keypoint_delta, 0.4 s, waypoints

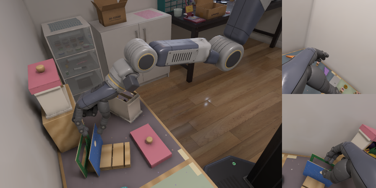R -161 367 308, -17 94 -29, -97 -21 -10, 22, tips 15 28 125, 24 65 125, 7 65 126, -10 40 66, -21 39 59. L 214 240 -58, -86 50 3, 11 13 99, 96, tips 15 12 123, 21 -106 124, 4 -106 125, -13 -107 122, -28 -104 102. Base. Camera 511, -5 63 77, 100 8 0

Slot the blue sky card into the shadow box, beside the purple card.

R500509496502501501493498501t500500500m500500500r500500500l500500501 L500500500500500501500500501 B500500500
